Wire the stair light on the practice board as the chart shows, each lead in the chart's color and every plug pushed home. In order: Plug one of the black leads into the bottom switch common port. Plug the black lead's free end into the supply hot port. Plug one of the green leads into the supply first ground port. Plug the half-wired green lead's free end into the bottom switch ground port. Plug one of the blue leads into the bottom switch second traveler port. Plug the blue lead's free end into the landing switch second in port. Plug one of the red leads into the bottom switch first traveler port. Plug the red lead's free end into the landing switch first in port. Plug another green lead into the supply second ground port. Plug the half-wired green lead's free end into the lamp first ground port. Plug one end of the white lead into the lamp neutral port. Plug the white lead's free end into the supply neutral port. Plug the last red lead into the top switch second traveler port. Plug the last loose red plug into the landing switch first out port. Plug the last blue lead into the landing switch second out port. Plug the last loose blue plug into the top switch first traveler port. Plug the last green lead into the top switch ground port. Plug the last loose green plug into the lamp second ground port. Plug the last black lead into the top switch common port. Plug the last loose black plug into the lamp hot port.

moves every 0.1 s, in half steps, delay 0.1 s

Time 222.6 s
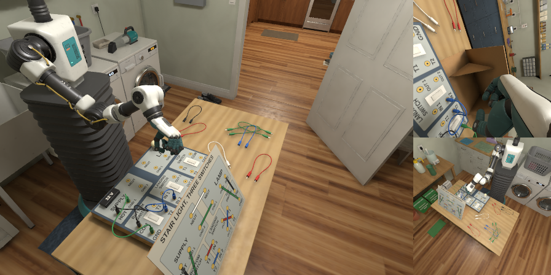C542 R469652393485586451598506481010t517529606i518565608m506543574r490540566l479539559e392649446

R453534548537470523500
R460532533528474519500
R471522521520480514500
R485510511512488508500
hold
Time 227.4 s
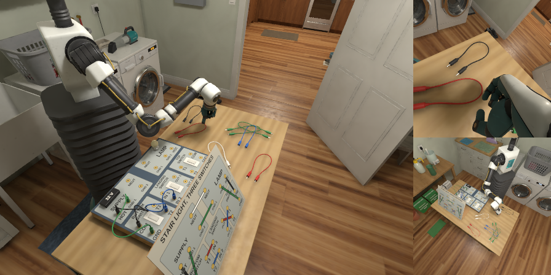C542 R501691487484596478507523597010t517529606i518565608m506543574r490540566l479539559e442658443

R399512450523468537500
R399504453523472537500
R416508464520478531500
R439518475516486523500
R469526489507494515500
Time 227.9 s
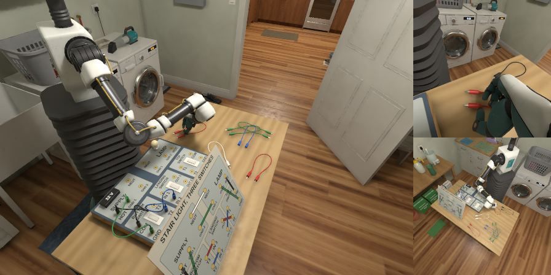C542 R476696475460591488477503597010t517529606i518565608m506543574r490540566l479539559e436650418

R489528498
R498516503
hold
R499498502
hold
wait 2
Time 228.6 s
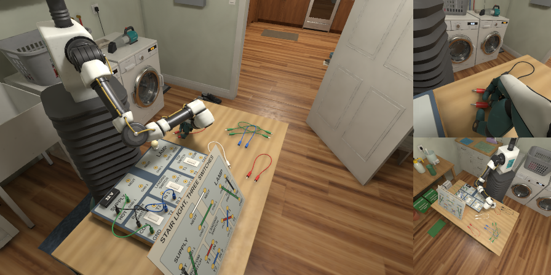C542 R474700474456589489476500597010t517529606i518565608m506543574r490540566l479539559e434652419

R499496504
R501496506
hold
hold
hold
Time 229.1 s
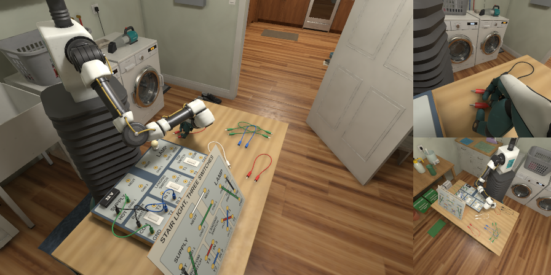C542 R474700475456589489476500597010t517529606i518565608m506543574r490540566l479539559e435652419

R495516511500498500500
R494532520
R496534519498498499500
R499526512
R499522504
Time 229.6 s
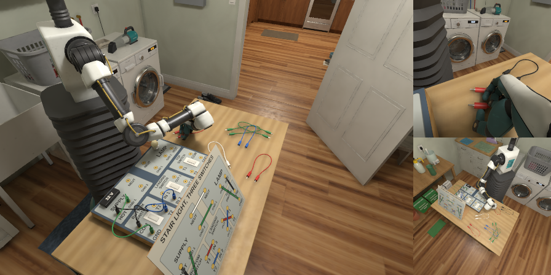C542 R473707478456589488475500597010t517529606i518565608m506543574r490540566l479539559e433657425

R497520501
R497510501
hold
Rt500500501i500500501
R497502501500500500500
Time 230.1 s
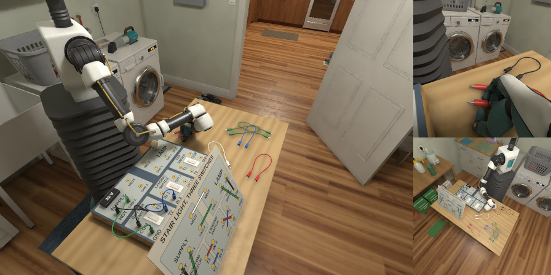C542 R473710478457589488474500597010t518529605i518564607m506543574r490540566l479539559e432659428

Rt500504501i500496501
hold
Rt499505500i500496500
Ri500495500
R498504499
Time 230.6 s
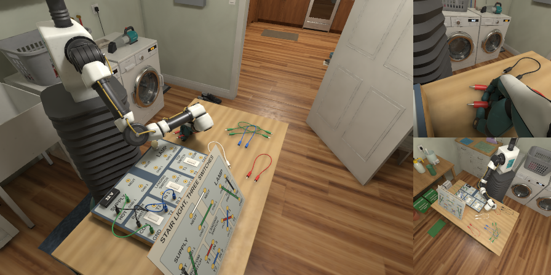C542 R473709478457589488474500597004t518533606i518561607m506543574r490540566l479539559e432659428

Rt499500499i500498499
Rt501508496i502491496m500500498r500500497l500501498
Rt501515492i503485492m501500497l501500497
Rt501517491i503484491m501500497r500500497l501500497
Rt501517491i503484491m500500497r500500497l501501497
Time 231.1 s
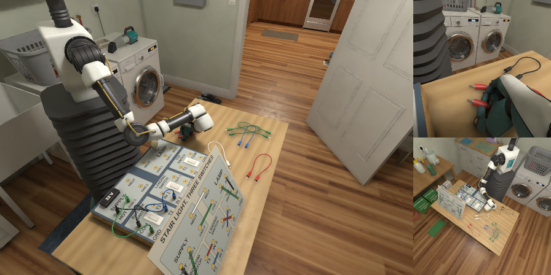C542 R474710478457589488474500597000t519535605i519557606m506543572r490540564l479539557e432659428

Rt501517491m500500497r500500497l501500497
Rm500500497r500500497l500500498
Rt501517490m500500497r500500497l500500498
hold
R497500501m500500497r500501497l500501498
R497496501
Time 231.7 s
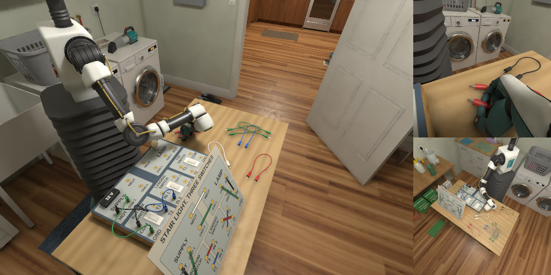C542 R473710478457589488474500597000t519536605i519557606m506543567r490540559l479540553e432659428

R497488501
R497478501t501515491i503486491m500501498r499501499l500501499
R499468502t500511494i502489494m500501498r499501499
R501460503t499507497i501493497m500501498r500501498l500501499
R501448503501500498500m500501499r500501499l500501499
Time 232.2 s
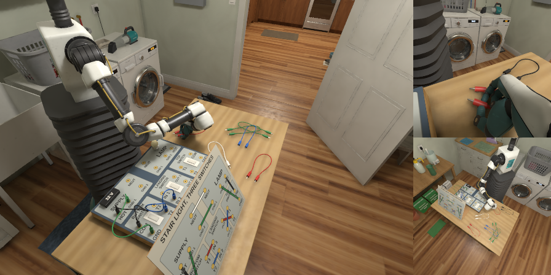C542 R473706478457589488474500597000t519536606i519557607m507544563r490542557l478541551e433657425

R501438503t500507496r500502499
R502428504499500497500
R504416505499500497500r500501500
R504408505502500497500
R504400505502500497500t501509495i502491495l500500501
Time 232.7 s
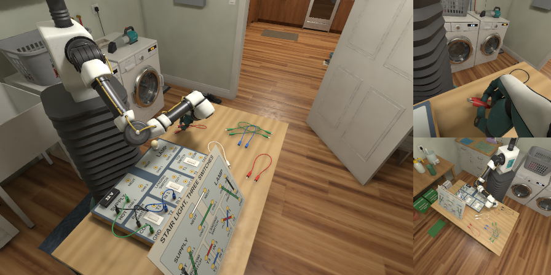C542 R474689479459590488474501597001t518535606i518557607m506545562r490544555l478542550e437649418

R504396505501502496500t501511494i502489494
R505394506501502496500t501513492i502488492
R507392507502500494500t501515491i503486491
R507390507503500495500t502517490i502485490
R507390507502500494500t503518489
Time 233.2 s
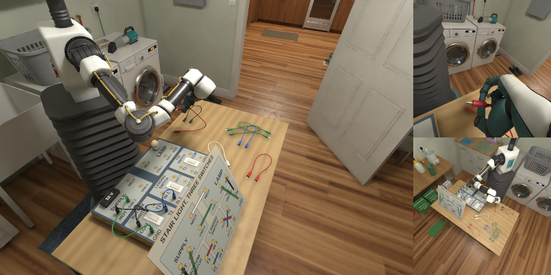C542 R476662480463592490475501597001t517535606i524556607m506545562r490544556l478542551e446631409

R507392507501500496500i502485490
R509398511502502494500t503517490
R514408515502502489500
R520422521503504485500
R527432528502506482500t502515491i503486492
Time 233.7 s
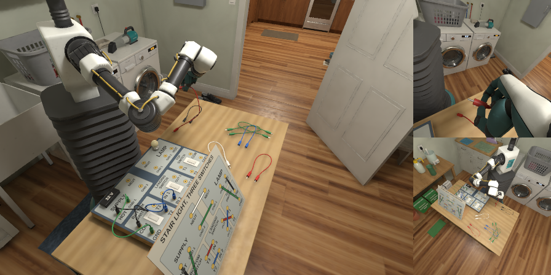C542 R479635482470595492476501597000t518536605i519557606m506545562r490544556l478542551e453620410

R531444536503508478500t501511494i502490495l501500499
R537454542503510471500t501508496i502493496m500500499r500500499
R540464547504514466500
R544470549506516463500t501510495i501491495m500500501
R544476552509520458500t501512493i501489493m500500501l500500501
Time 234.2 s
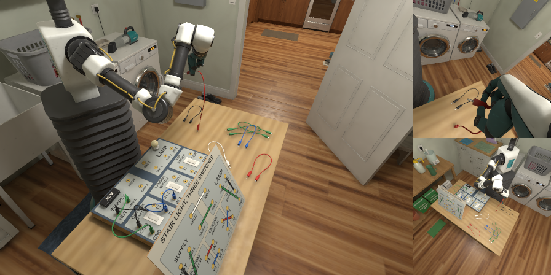C542 R490621492493600497485502599001t519535606i520557607m507545562r490544555l478542550e461626426

R546480553509522455500t501514492i502487492r500500501
R543484551509522455500t502515491i503486491
R539484549509522458500t502517490i504484490
R531484540509522462500
R525482534508520467500t502518490i504483490
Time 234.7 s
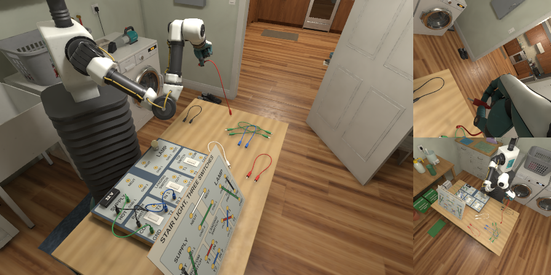C542 R503616505530595504504495600000t519536605i519557607m506545563r490543556l478542551e462636447

R517482524506516473500
R512482518506514477500
R506484509504512483500t501516491i503485491
R503488507503508488500t501514493i503487493
Rt501513493i503488493r499500499
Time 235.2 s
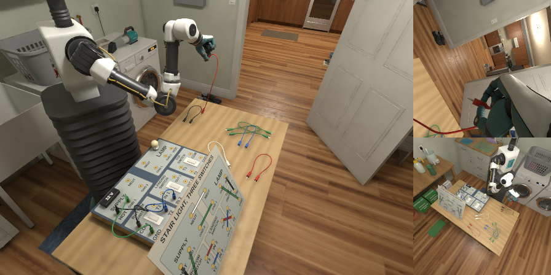C542 R509612511551586504517486598000t519536606i519557607m506545563r490543556l478542551e458644464

R498496503499502497500t500508496i501492495m500500499l500500499
hold
hold
Ri502492496l501500500
hold
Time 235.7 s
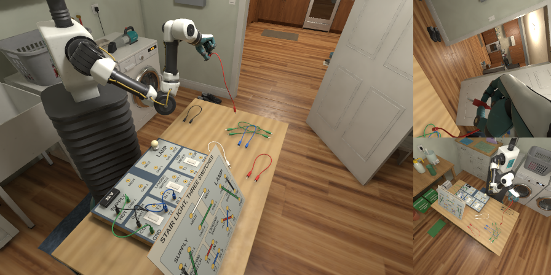C542 R510611512553585503518485597001t519535606i518557607m507545562r489543555l478542550e458645467

R494496501
hold
R494496501
hold
R496496502
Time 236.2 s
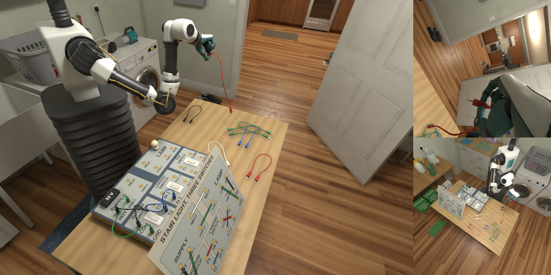C542 R510611512553585503518485597001t518535606i520557608m507545562r489543555l478542550e458645466

hold
R496496502
B499502494
B498505483
B497509471
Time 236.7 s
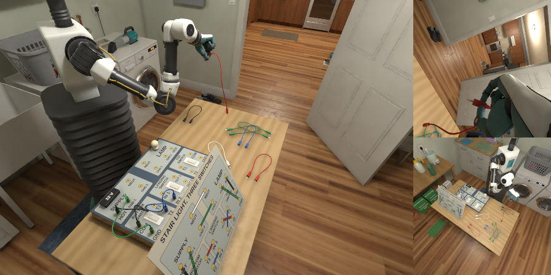C542 R510612511553585503519485597001t518535606i520557608m507545562r489543555l478542550e457645466

B496512460
B495515450
B495518441
B494521434
B493522430
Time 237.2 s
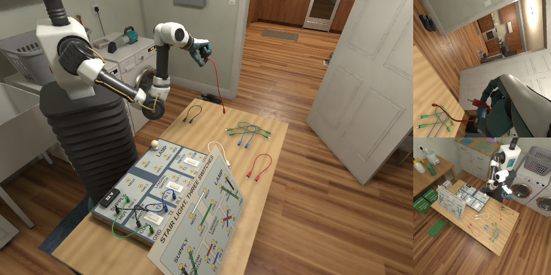C542 R504611492553585494534485593001t518535606i520557608m507545562r489543555l478542550e445645457

B493524424
B493524423
B493524423
B493524422
Rt502508497i501491495m500500501 B494523426
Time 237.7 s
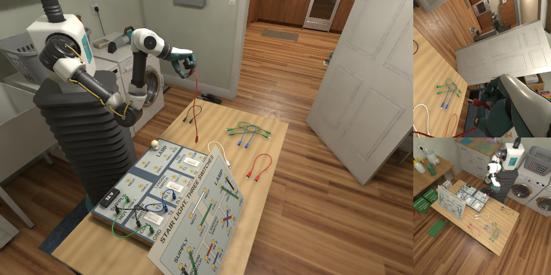C542 R487611462549585480559485579001t518535606i520557608m507545562r489543555l478542550e421645444

B494521432
B494519438
B495517445
B496514455
B497511465
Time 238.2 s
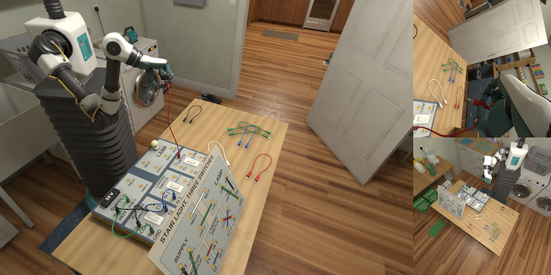C542 R467611440543585468577485562001t519535607i520557607m506545563r489543555l478542550e398645439

B497507476
B498503488
hold
hold
hold
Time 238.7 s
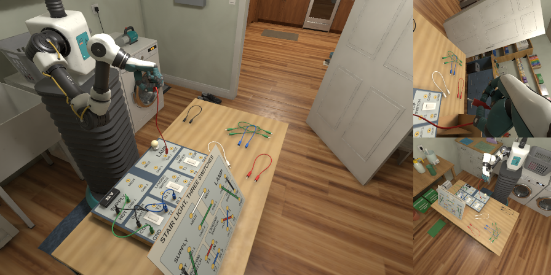C542 R459611434540585465581485556001t519535607i520557607m506545563r489543555l478542550e390645438

hold
hold
hold
hold
hold
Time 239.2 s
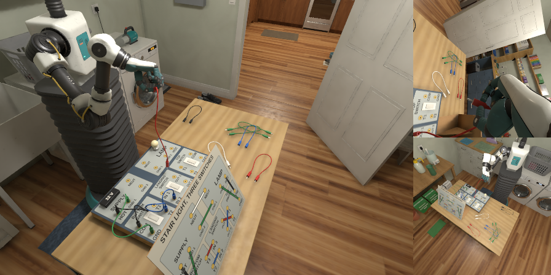C542 R459611434540585465581485556001t519535607i520557607m506545563r489543555l478542550e391645439

hold
hold
hold
hold
R502496504495502497500
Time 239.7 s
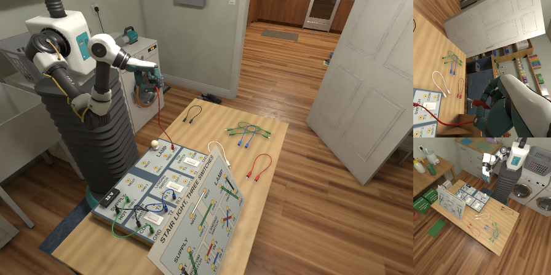C542 R459611434540585465581485556001t519535607i520557607m506545563r489543555l478542550e391645439

R505496503492504494500
R504498501486506493500
R503500499481510492500
R500502500477514491500
R494502501473514494500t501511495i501490494l500500501
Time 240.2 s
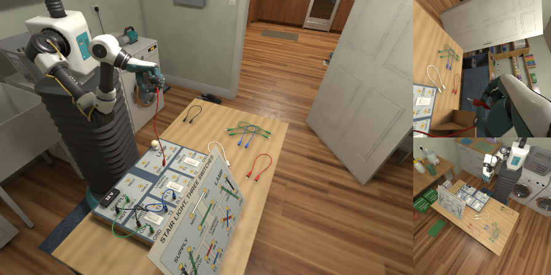C542 R460612433543579455583486554001t519535607i520557607m506545563r489543555l478542550e393648447

R491504499470516494500t501513493i501489493
R492508497468516493500t502515492i502487492
R492512494469516496500t502516491i503485491
R491514492469518496500t502518490i504484489
R490516490472516498500t502518489i504483488
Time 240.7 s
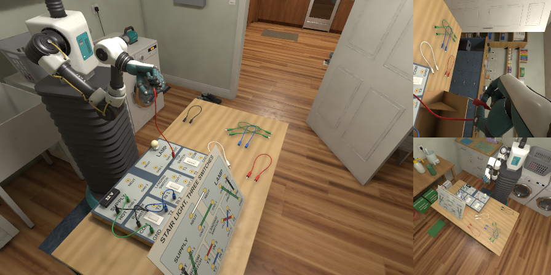C542 R459614431539561432589493545000t520536606i519557607m507545563r489543555l478542551e396654469

R486518488478512500500
R487518479484510501500t501516491i503485490
R490518472489508502500t500512494i502488493m500500499l501500499
R494520462t500507497i502492495
R500524454
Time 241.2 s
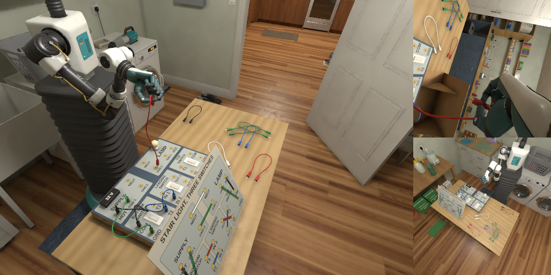C542 R456618425531548418594500535000t520536606i521557608m507545563r489543555l478542551e389660475

R502526443498500499500t501508496i497491494
R503526439m500500501l500500501
R505530433
R508532428i502492496
R509538424t501510495i502491495
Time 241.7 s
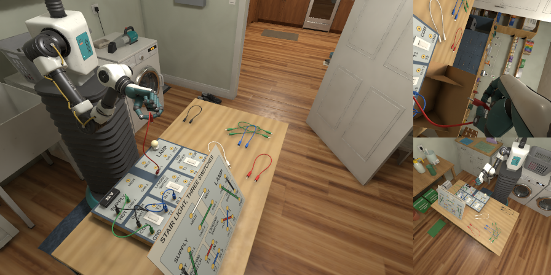C542 R458627408530547417594500535001t519535607i519557607m507545562r489543555l478542551e375663451

R510544422t501512494i502490494
R509552426t501514493i502488492
R510558429t502515492i503486491
R508566435t502517490i504485490
R507570444t502518489i504483488
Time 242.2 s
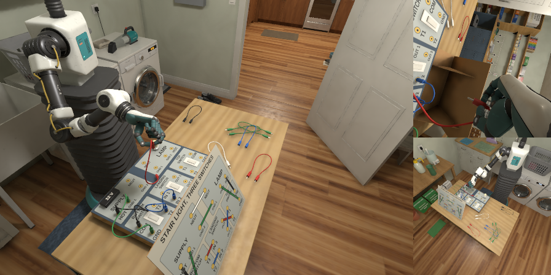C542 R461640387530547417594500535000t520535606i519557607m507545563r489543555l477542551e360658431

R503576453
R501578460t501518490
R496580463t501516491i504485490
R494576467t500511494i502488493m500500499l501500500
R491570474t500507497i502492495
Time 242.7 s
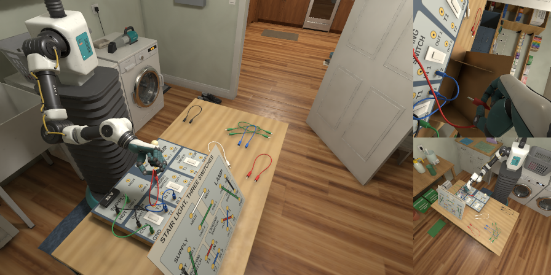C542 R462661374531547417594500535000t520536606i519557607m507545563r489543555l477542551e353658430

R491562482
R490554486t501508496i498491494
R490544490i500491495m500500501
R490534493
R492526494
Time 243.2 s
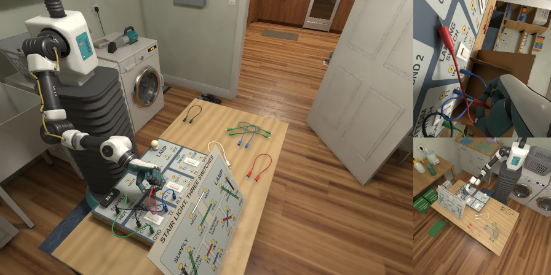C542 R460678368531547417594500535001t519535606i520557607m507545562r489543555l478542551e351660432

R493514495
R494506498
R496502499
hold
R499496502
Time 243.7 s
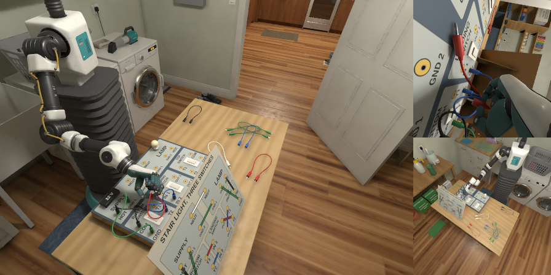C542 R458683366531547417594500535001t519535606i519557607m507545563r489543555l478542551e350661432

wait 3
R499496502
hold
hold
R499496502
hold
hold
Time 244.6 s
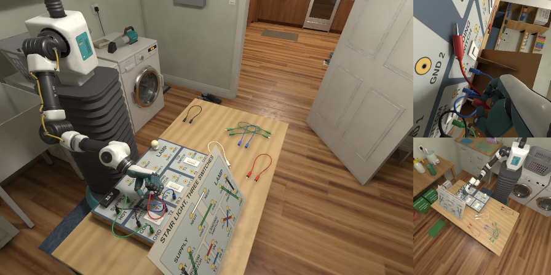C542 R458683366531547417594500535001t519535606i519557607m507545563r489543555l478542551e350661432

R501514498502500497500
R503532495502500494500
R502532497
R500520500t499509496i501492496
hold
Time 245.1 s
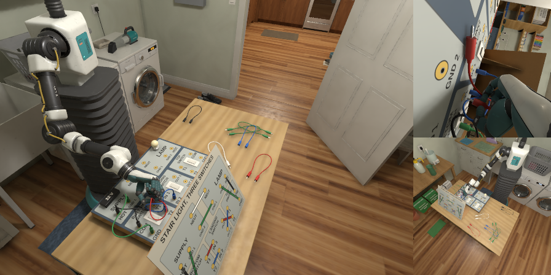C542 R458689365532547418594497535001t519535606i519557607m507545563r489543555l478542551e351662433

hold
hold
hold
R501498503
R501500503t501508496i501492496
R501502503i500493496
